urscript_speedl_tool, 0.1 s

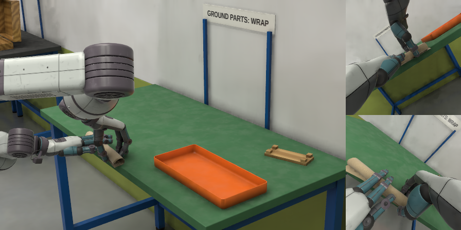R -230 717 1614, 3 100 2, 80 -3 60, 32, tips 21 31 153, 34 84 155, 9 81 155. L -332 784 1661, 41 88 25, -74 48 -48, 35, tips 72 -128 92, 38 -177 120, 6 -190 125. Base. Camera 1536, -1 34 94, 100 4 0

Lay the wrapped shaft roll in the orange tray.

speedl(in_tool([0.000, 0.000, 0.000, 0.00, 0.00, 0.00]), a=5) # right
rq_move(227) # right
set_thumb([0.000, 0.013, 0.000]) # right
set_index([0.000, -0.017, 0.001]) # right
set_middle([0.000, -0.015, 0.000]) # right
speedl(in_tool([-0.040, -0.066, -0.090, -0.11, 0.01, 0.04]), a=5) # left
rq_move(186) # left
set_thumb([0.000, 0.000, 0.000]) # left
set_index([0.000, 0.000, 0.000]) # left
set_middle([0.000, 0.000, 0.000]) # left
set_base([0.000, 0.000, 0.00])
